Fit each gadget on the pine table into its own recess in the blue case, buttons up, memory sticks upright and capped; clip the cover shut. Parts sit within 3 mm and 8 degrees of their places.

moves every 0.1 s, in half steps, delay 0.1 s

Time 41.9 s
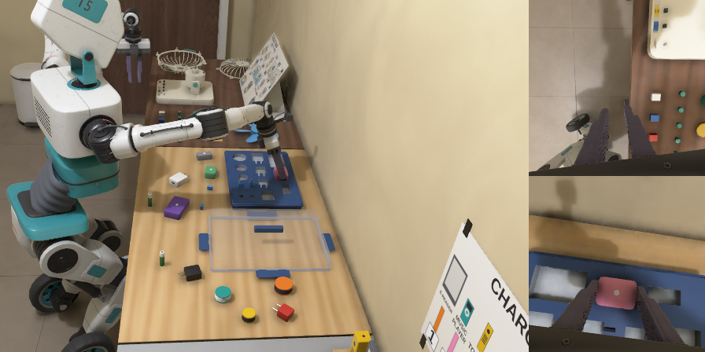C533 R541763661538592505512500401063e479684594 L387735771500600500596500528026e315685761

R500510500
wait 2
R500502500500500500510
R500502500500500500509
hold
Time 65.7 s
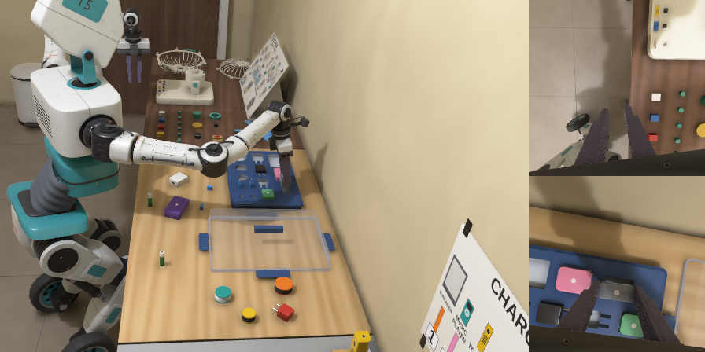C533 R544756640520598503513500401057e481707583 L387735771500600501596500528026e315685761

hold
hold
hold
R499504502
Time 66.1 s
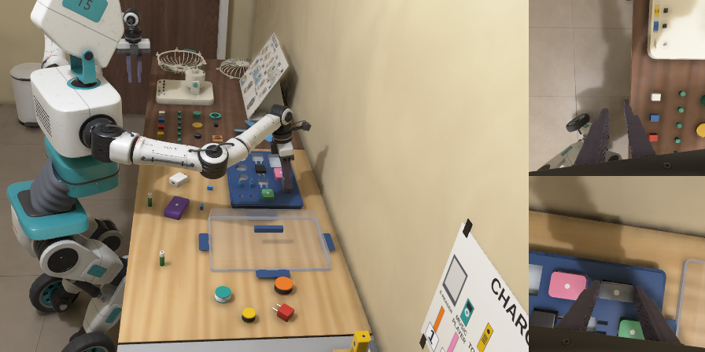C533 R545759639521598503512500401057e481708583 L387735771500600500596500528026e315685761

R499508502
R501510503
R502510501
R500510500
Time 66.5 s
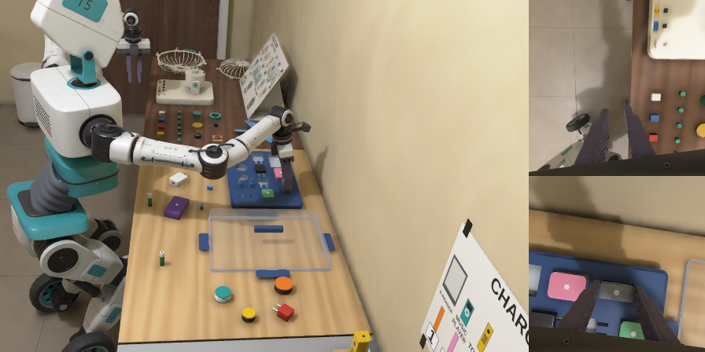C533 R545760639521598503512500401057e481708583 L387735771500600500596500528026e315685761

R500510500
R500510500
R500510500
R500510500
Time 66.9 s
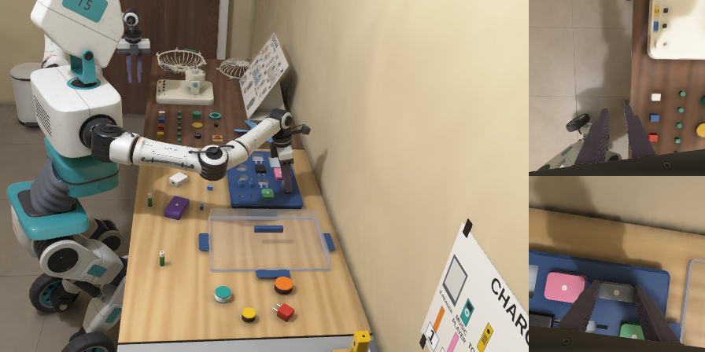C533 R545763639521598503512500401057e481709583 L387735771500600500596500528026e315685761

R500510500
R500510500
hold
hold
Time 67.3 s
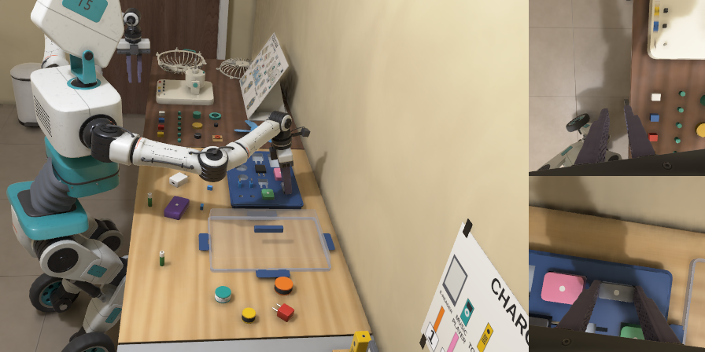C533 R545765639521598503512500401057e481710582 L387735771500600500596500528026e315685761

R500502500500500500515
hold
hold
hold
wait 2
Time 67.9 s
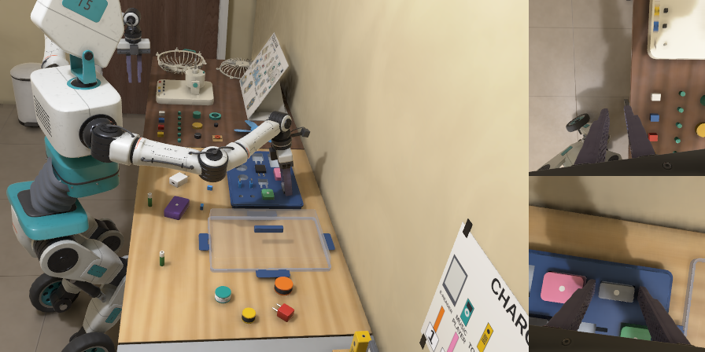C533 R545765639521598503512500401072e481710582 L387735771500600500596500528026e315685761

R500498500
R500484500
R497464501
R478456502497490501500
R452462503497476503500
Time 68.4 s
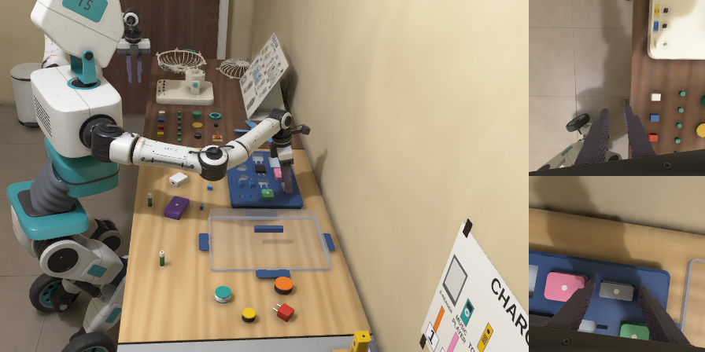C533 R545761639521598503512500401072e481709583 L387735771500600500596500528026e315685761

R423472505493456506500
R398486508492438510500
R388494508492428510500
R388500506492424510500
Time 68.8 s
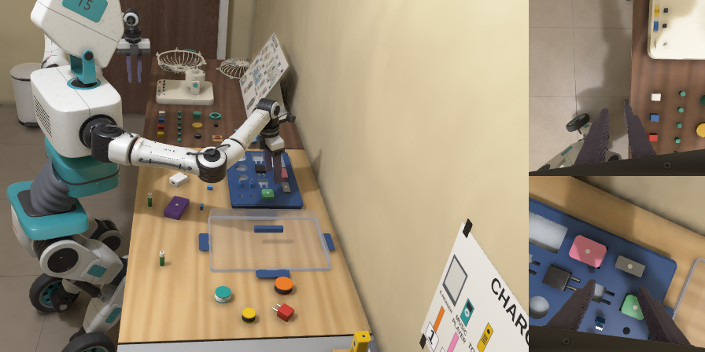C533 R529755641516599504543497410072e480707576 L387735771500600500596500528026e315685761

R392502508494424510500
R396502507496422511500
R399502506498422510500
R401500507499422508500
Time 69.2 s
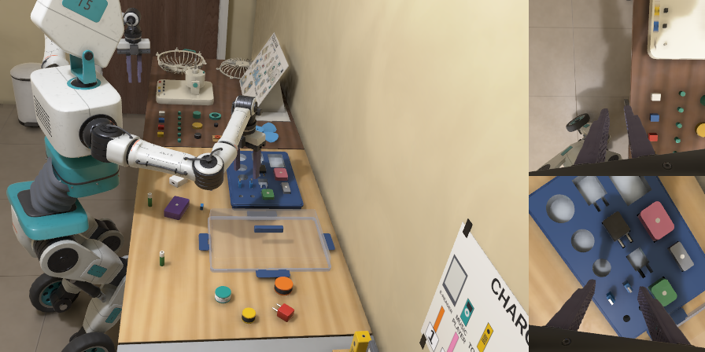C533 R506755642508599507585497448072e479708569 L387735771500600500596500528026e315685761

R401500507501422509500
R400502509503422510500e498500493
R398502508505422508500
R396500507506422507500
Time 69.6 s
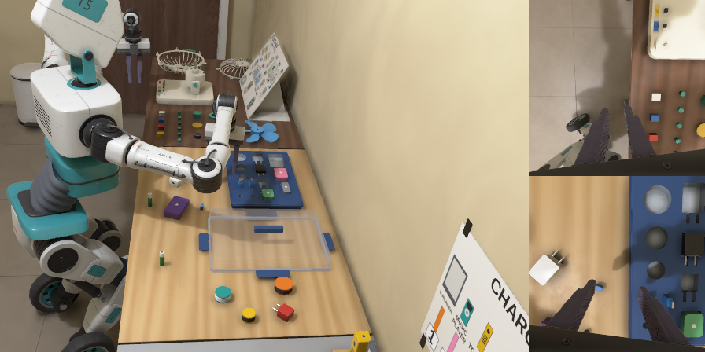C533 R484755644498600509600502504072e478709566 L387735771500600500596500528026e315685761

R394502509509426505500
R394506509510428506500
R403512508509438505500
R418524507509450505500
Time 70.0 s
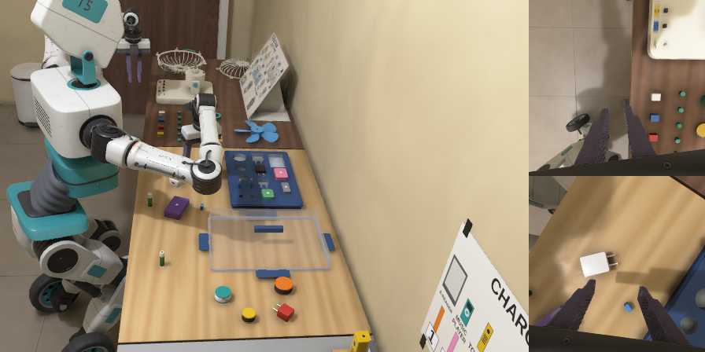C533 R461755645489599511582502558072e478711567 L387735771500600500596500528026e315685761

R443532504507462505500
R469534503506474502500
R487524501504486501500
hold
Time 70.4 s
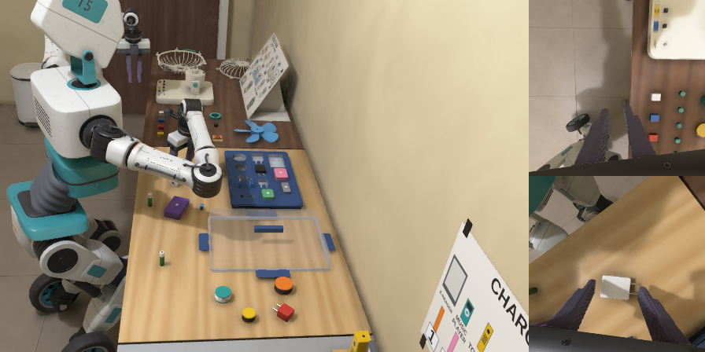C533 R448761647484598512561500579072e478715568 L387735771500600500596500528026e315685761

hold
R502510501
R502522501
R500526500
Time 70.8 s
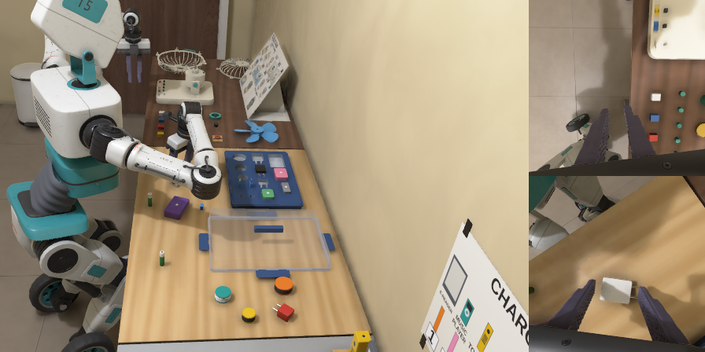C533 R448763647483598513559500581072e477716568 L387735771500600500596500528026e315685761

R500522500
R501512498
hold
hold
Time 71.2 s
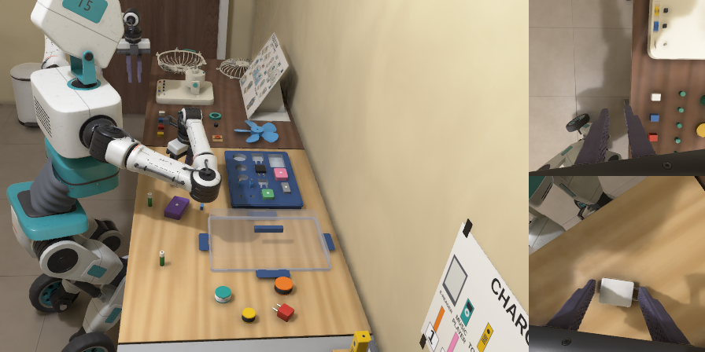C533 R448768647483598513559500581072e477718567 L387735771500600500596500528026e315685761

hold
R500500500500500500470
hold
hold
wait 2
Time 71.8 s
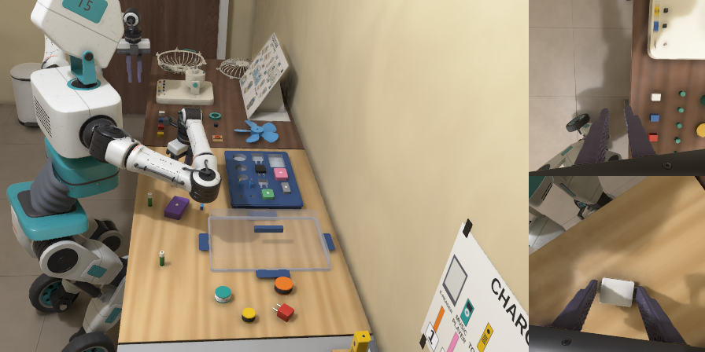C533 R448768646483598513559500581055e477718567 L387735771500600500596500528026e315685761

hold
R499488502500502500500
R501468503500504500500
R512454507500514500500
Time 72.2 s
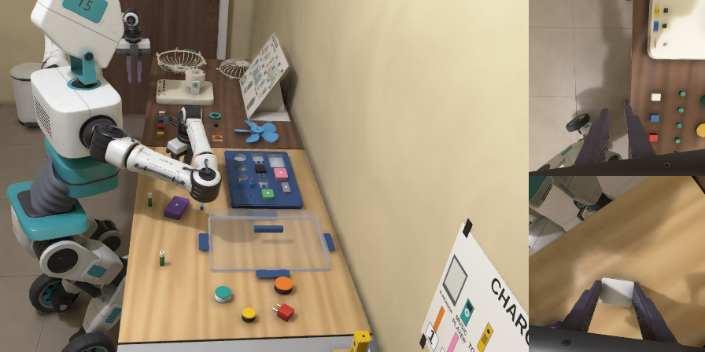C533 R448766647483598513560500580053e477718567 L387735771500600500596500528026e315685761

R527450514500528500500
R543458527500542500500e507474516
R557470537500554500500
R567482543500562500500
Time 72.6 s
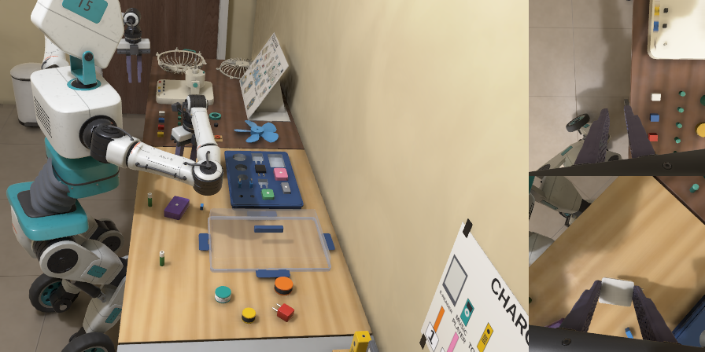C533 R455756651487598516578500562053e478713569 L387735771500600501596500528026e315685761

R573492545500568500500
R573498545501572498500
R573500543501572498500
R570500542501572498500
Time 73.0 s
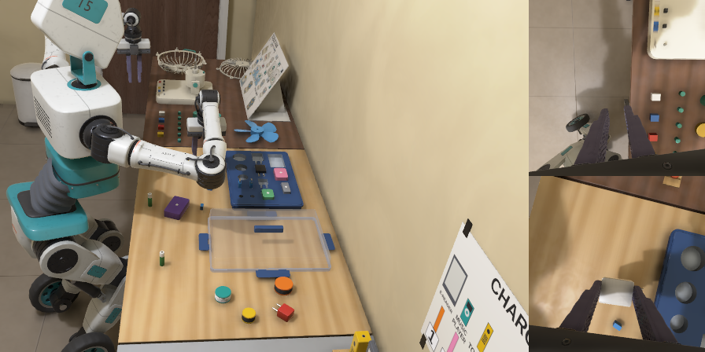C533 R471755661496598520599501515053e480711575 L387735771500600501596500528026e315685761

R568500541501572498500
R567500543501572498500
R567500543501572498500
R568500541501570498500
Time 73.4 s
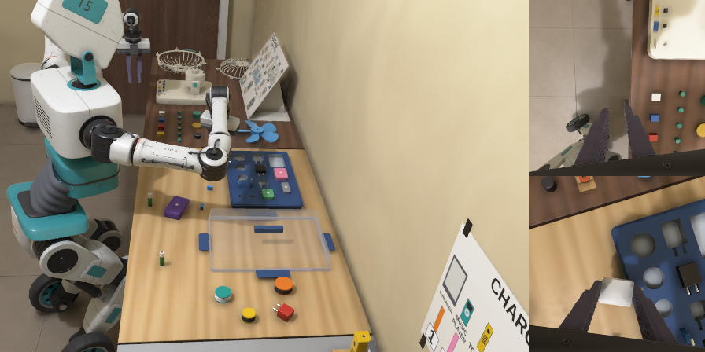C533 R486755670507598519592501461053e481710584 L387735771500600501596500528026e315685761

R570500542501570498500
R571500544501572498500
R573500545501570498500
R573500545501564496500
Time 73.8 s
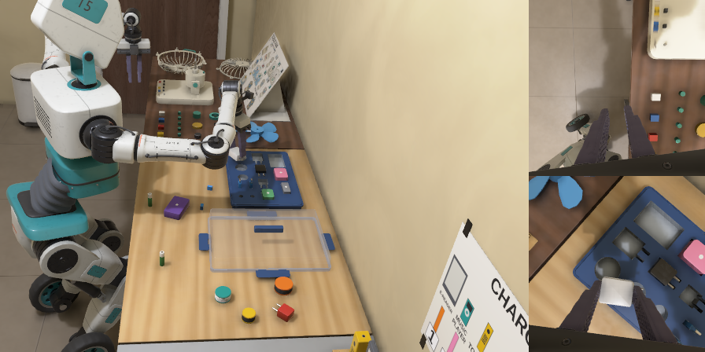C533 R501755679515598512558501419053e481708597 L387735771500600501596500528026e315685761

R569500544501558496500
R560504538501548498500
R550506532501536498500
R536512523500524496500
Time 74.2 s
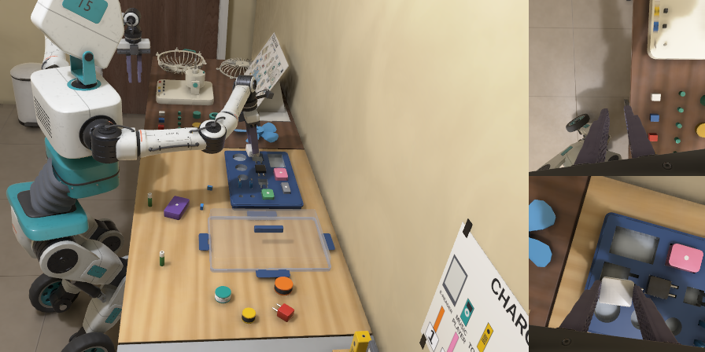C533 R515755688519598504521500402053e477705614 L387735771500600501596500528026e315685761

R519520512499512497500
R507520503501504498500
hold
R500502500
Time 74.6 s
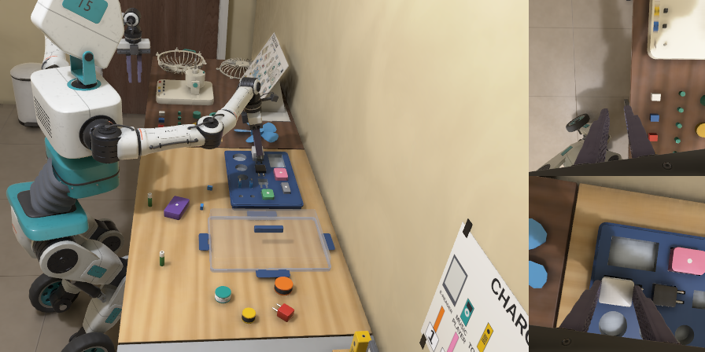C533 R519759690521598502512500401053e475705621 L387735771500600501596500528026e315685761

hold
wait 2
R500500500
R500504500
R503510499
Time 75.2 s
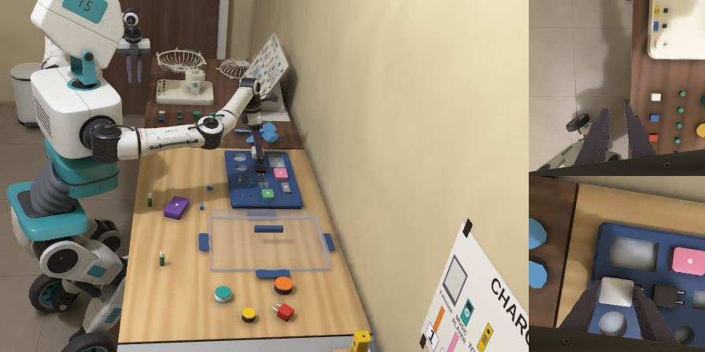C533 R519759690521598503512500401053e475705620 L387735771500600500596500528026e315685761

R503512499
R502510501
R500508500
R500508500
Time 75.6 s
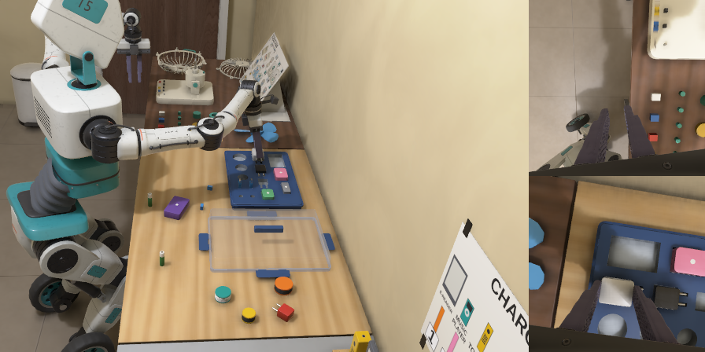C533 R520761690521598503512500401053e475706620 L387735771500600500596500528026e315685761

R500510500
R500510500
R500510500
R500510500
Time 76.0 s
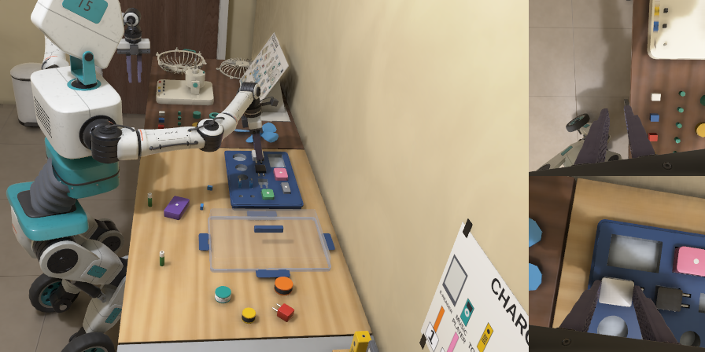C533 R520763690521598503512500401053e475708620 L387735771500600500596500528026e315685761

hold
hold
R500502500500500500510
R500502500500500500509
hold
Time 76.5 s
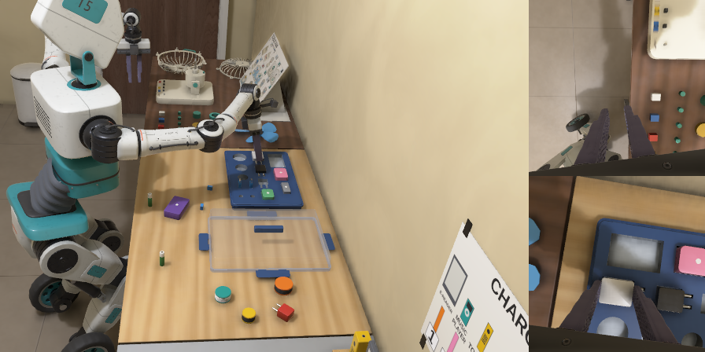C533 R520765690521598502512500401053e475708620 L387735771500600500596500528026e315685761

hold
R500498500
R499484497
R496470494500498500500
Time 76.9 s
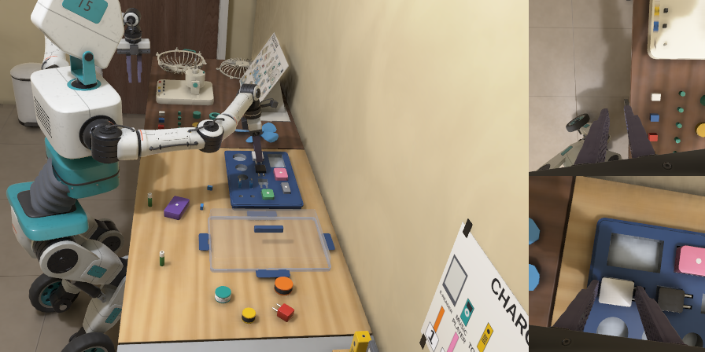C533 R520764690521598502512500401062e475708620 L387735771500600500596500528026e315685761

R483472478497492501500
R468482462497484503500
R453490439493468506500
R438494423490454509500
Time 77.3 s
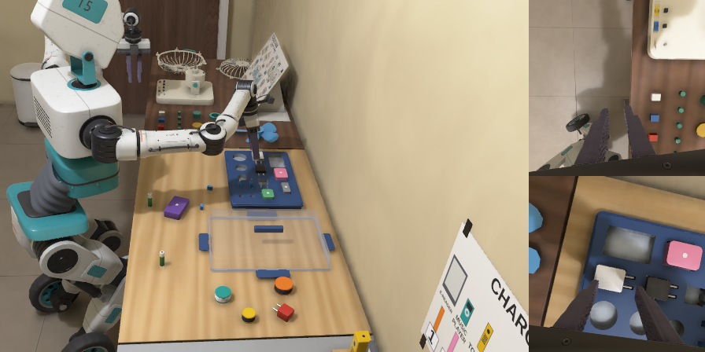C533 R514759684520598503522498402062e478707614 L387735771500600500596500528026e315685761

R427498412488442510500
R423500406487434512500
R421502403489430513500
R423502406491430514500
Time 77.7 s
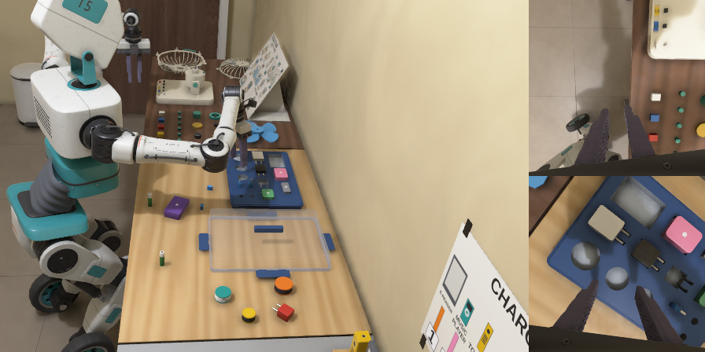C533 R499758664513599502562494422062e481709593 L387735771500600500596500528026e315685761

R426504409492434514500
R429506417492440514500
R441514430494452510500
R455522444496464509500
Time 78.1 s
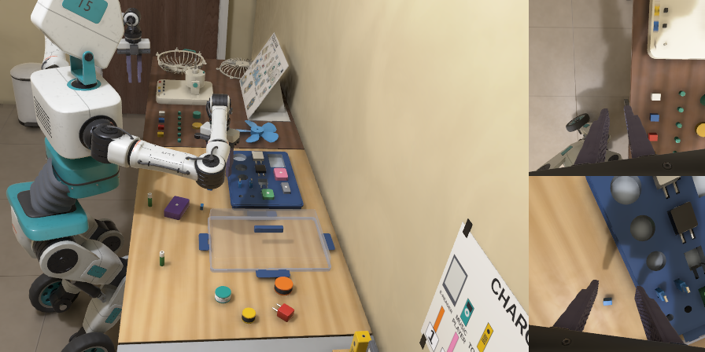C533 R483760646504600501591497460062e480711574 L387735771500600500596500528026e315685761

R471528465497476507500
R483528483499486504500
R492518493499492502500
R499506497499498502500
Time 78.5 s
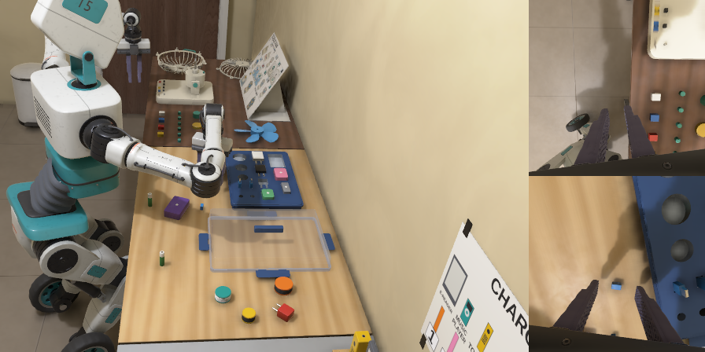C533 R477765639501600500597499475062e477713565 L387735771500600500596500528026e315685761

hold
hold
R500512500500500500474
R500524500
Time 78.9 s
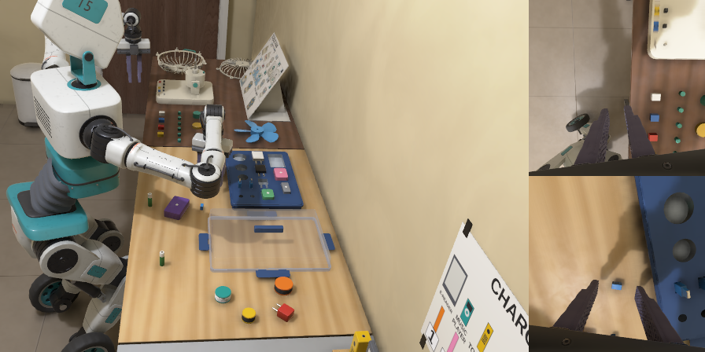C533 R477766639500600500597500476062e477713565 L387735771500600500596500528026e315685761

R500528500
R500524500
R500514500
hold
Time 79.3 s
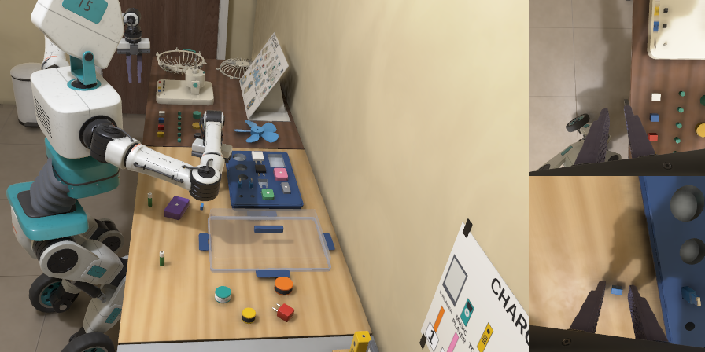C533 R477771639500600500597500476036e477715565 L387735771500600500596500528026e315685761

R500500500
hold
hold
hold
R500500500500500500472
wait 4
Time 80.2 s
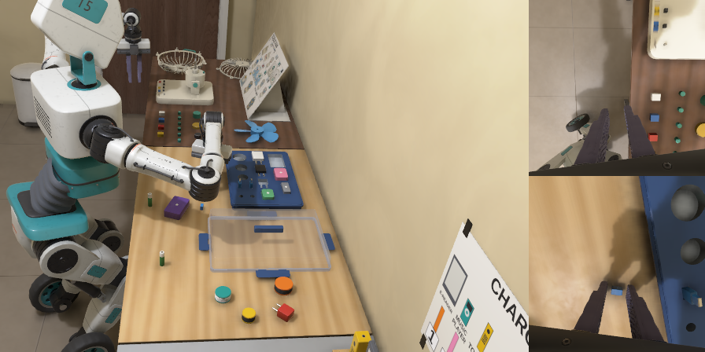C533 R477771639500600500597500476021e477715565 L387735771500600500596500528026e315685761

hold
R500488500
R500470500500504500500
R504448500500516500500e504476506
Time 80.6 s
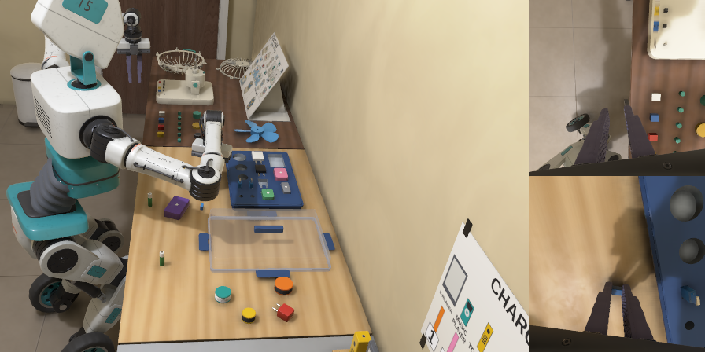C533 R477770639500600500597500475017e477715565 L387735771500600500596500528026e315685761

R511432500500534500500e505468508
R522430500500548500500e505462508
R532440500499552502500e505458508
R543454499499554502500e504464506
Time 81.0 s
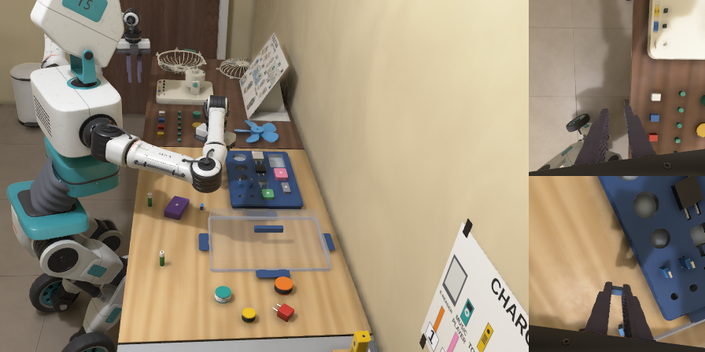C533 R481755639500600500586500449017e478708566 L387735771500600501596500528026e315685761

R554466499500556500500e500466506
R565478499499560497500e502474507
R573490500499562497500e503486514
R575500501501560498500e504494517
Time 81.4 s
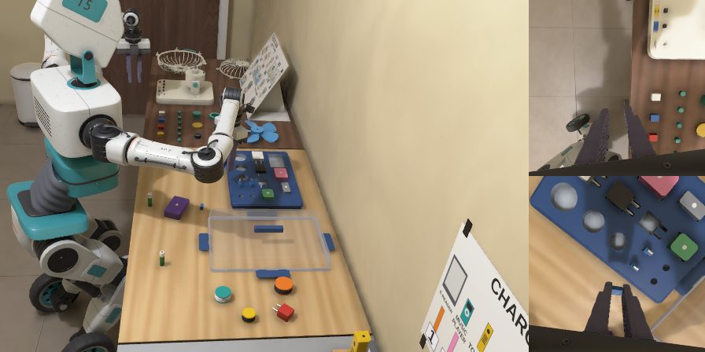C533 R493749639499600500556500417017e478701567 L387735771500600501596500528026e315685761

R571504499501554498500
R561508498501544498500
R550516498499534497500
R535520498499524497500
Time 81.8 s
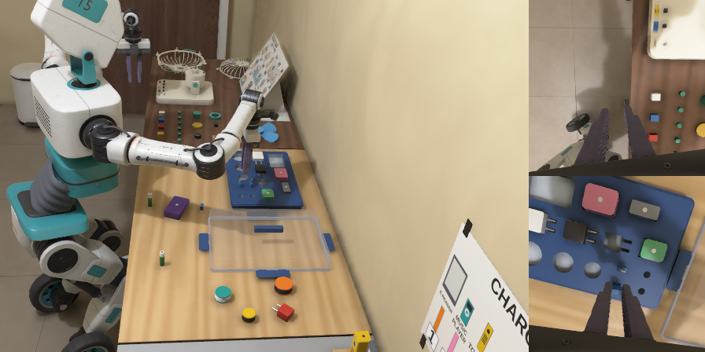C533 R508750638499600500520500402017e479701571 L387735771500600501596500528026e315685761

R517526500501512498500
R506522502
R500510500
R500500500500500500500
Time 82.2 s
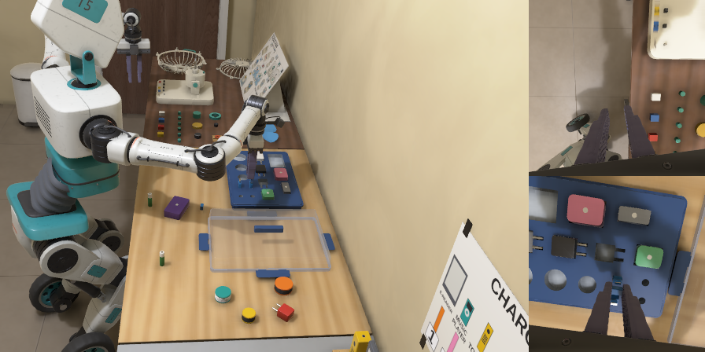C533 R511755638500600500512500401017e480702572 L387735771500600500596500528026e315685761

R500500500
hold
hold
R504502501
R508504501
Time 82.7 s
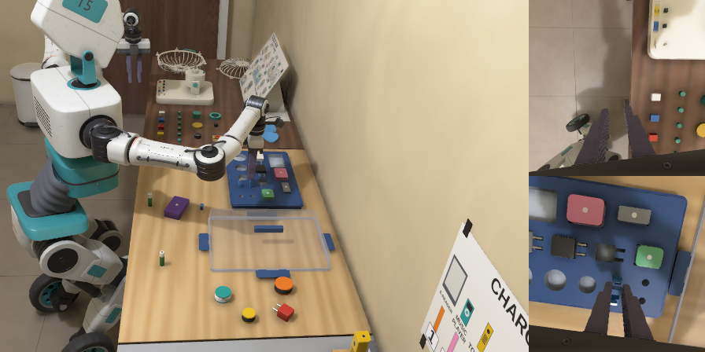C533 R511755638500600500512500401017e479702572 L387735771500600500596500528026e315685761

R508506501
R506506500
hold
R502504501
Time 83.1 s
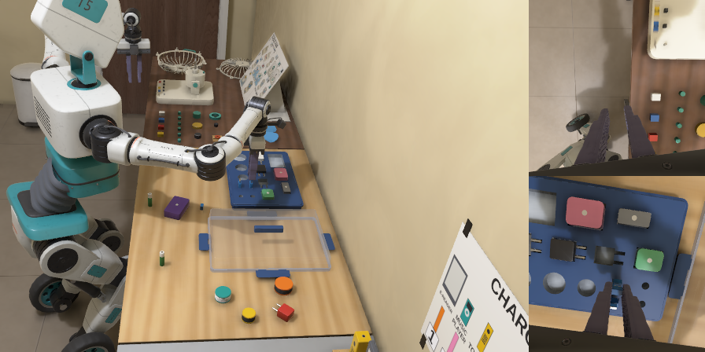C533 R513756639500600500512500401017e480703573 L387735771500600500596500528026e315685761

R500508500
R500512500
R500512500
R500514500
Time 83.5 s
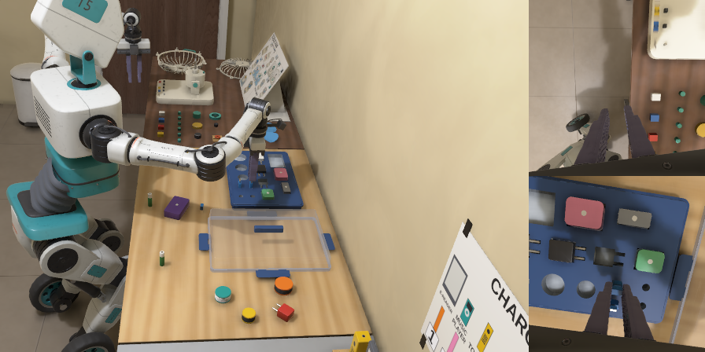C533 R513757639500600500512500401017e480703573 L387735771500600500596500528026e315685761

R500520500499500502500
R498524499
R499528497
R503502499
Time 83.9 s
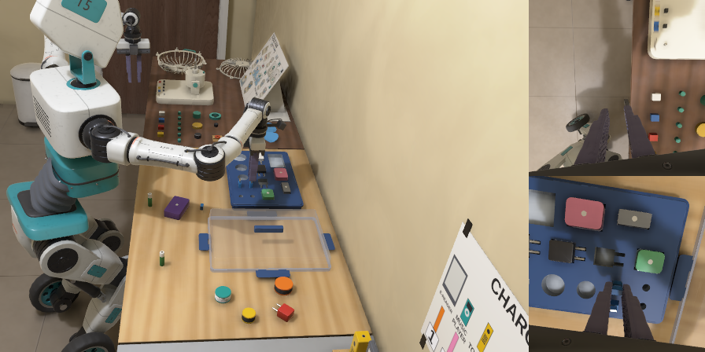C533 R513757639500600500512500401017e480703573 L387735771501600501596499528026e315685761

hold
hold
R498502499
hold
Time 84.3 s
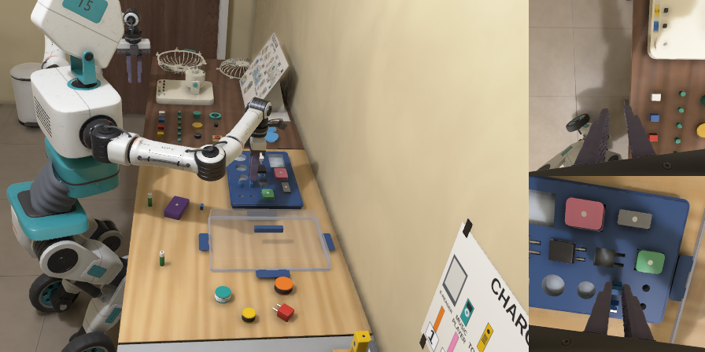C533 R513757639500600500512500401017e480703573 L387735771500600500596500528026e315685761

hold
R498500499
R496496499
R493490497
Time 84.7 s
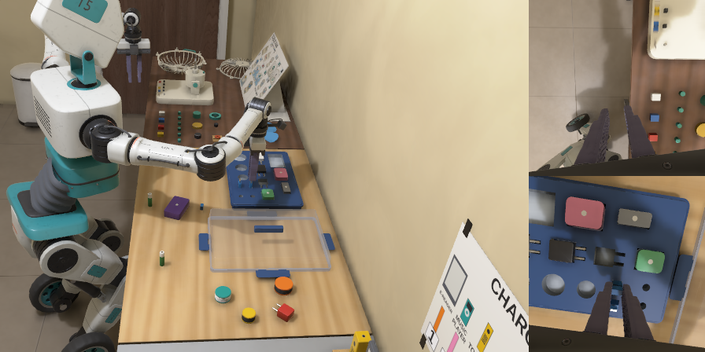C533 R513757639500600500512500401017e480703573 L387735771500600500596500528026e315685761

R488488498
hold
hold
hold
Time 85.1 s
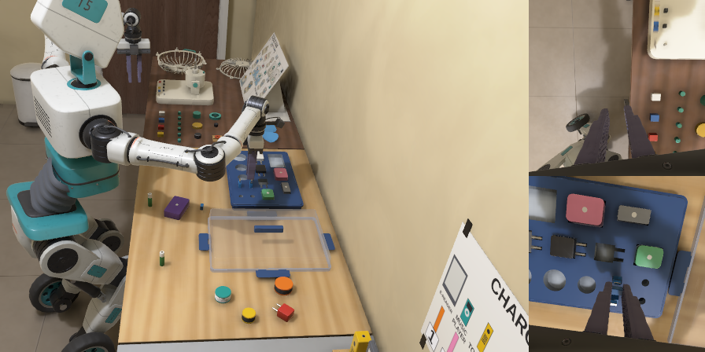C533 R511755638500600500512500401017e480703572 L387735771500600500596500528026e315685761

hold
hold
R504502501
R507504503
R508504501
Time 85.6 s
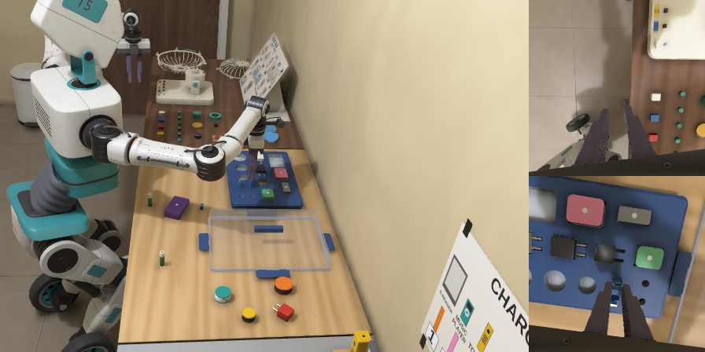C533 R512755638500600500512500401017e480703572 L387735771500600500596500528026e315685761

R506502500
R502502501
R500506500
R500510500
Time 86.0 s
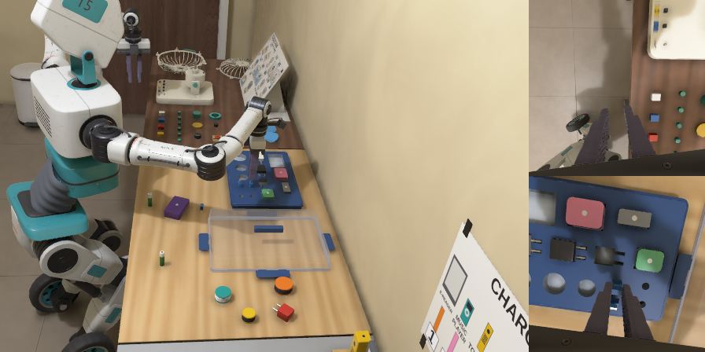C533 R513756639500600500512500401017e480703573 L387735771500600500596500528026e315685761

R500510500
R500510500
R500510500
R500510500
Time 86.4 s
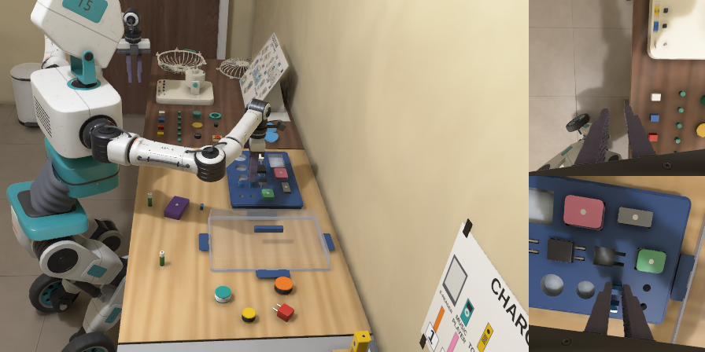C533 R513758639500600500512500401017e480704573 L387735771500600500596500528026e315685761

R500510500
R500512500
R500512500
R500516500
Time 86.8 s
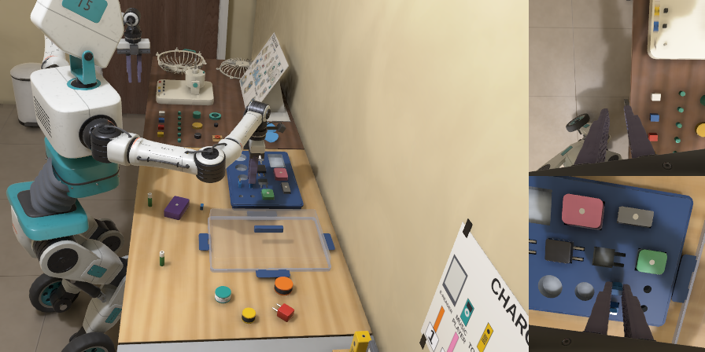C533 R513760639500600500512500401017e480704573 L387735771500600500596499528026e315685761

R500522500
R498526499
R498528499
R500502500
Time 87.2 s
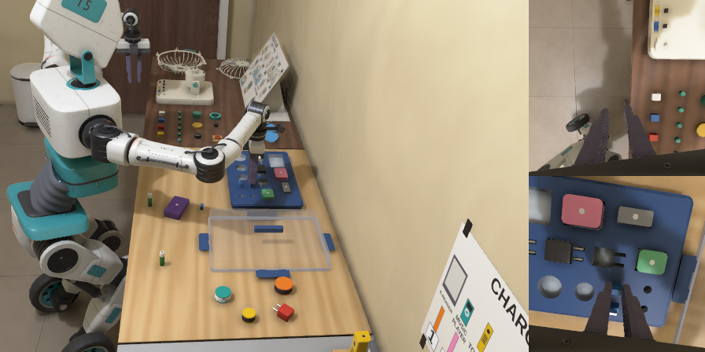C533 R513760639501600500512500401017e480705572 L387735771501600501596499528026e315685761

hold
hold
hold
hold
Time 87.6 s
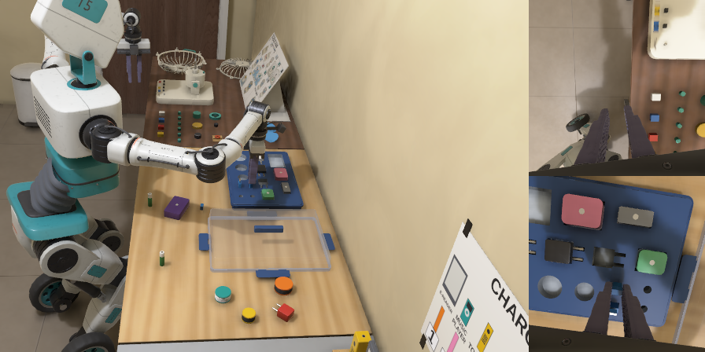C533 R513760639500600500512500401017e480705573 L387735771500600500596500528026e315685761

hold
R500502500499500502519
hold
hold
R498502499
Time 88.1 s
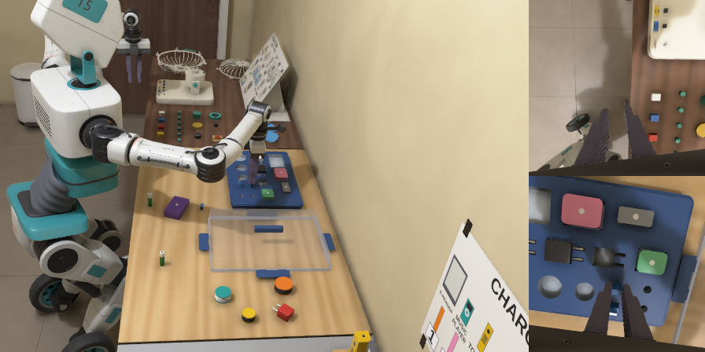C533 R513760639499600500512500401017e480705573 L387735771500600500596500528026e315685761

hold
hold
R500490500
R500474500
